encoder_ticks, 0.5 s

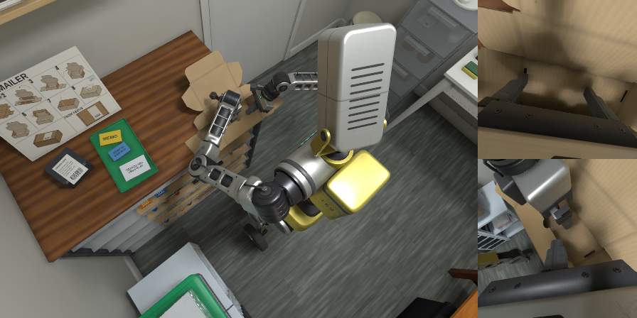R joints 39 43 -57 113 61 -62 -12, 417 -67 912, 23 54 -81, 92 -38 1, 0. L joints 54 14 -70 86 47 -92 61, 465 27 876, 15 0 -99, -3 -100 0, 110. Torso joints 474. Base. Camera 26 400 1921, 23 -26 -94, -66 -75 5
2488,2534,1398,3335,2747,1341,1916,0,2665,2209,1257,3026,2583,998,2745,110,474,0,0,2048

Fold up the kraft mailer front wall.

2486,2528,1393,3320,2746,1342,1912,0,2662,2203,1245,3012,2578,996,2740,110,473,0,0,2048
